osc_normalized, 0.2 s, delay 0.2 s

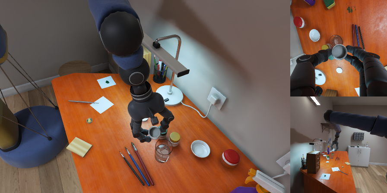R 606 -900 928, 21 -17 -96, -95 20 -24, 36, tips 0 -30 176, 15 30 178, -15 29 178. Camera 396 -1162 1441, 37 59 -72, 87 -49 4

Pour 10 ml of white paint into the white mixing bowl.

[0.230, -0.075, -0.049, 0.124, -0.050, -0.184, 0.71, 0.000, 0.000, 0.000, 0.000, 0.000, 0.000, 0.000, 0.000, 0.000]
